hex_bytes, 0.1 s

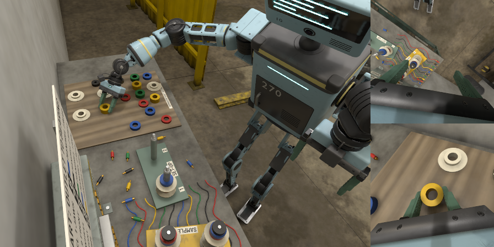R -300 909 895, -31 76 -57, -87 0 49, 48. L 351 496 325, 0 100 0, 69 0 -72, 110. Base. Camera 1755, 6 74 67, 100 -9 0

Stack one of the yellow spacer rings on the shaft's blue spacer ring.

8077F67FE800800800A76800800800800800800000800800800
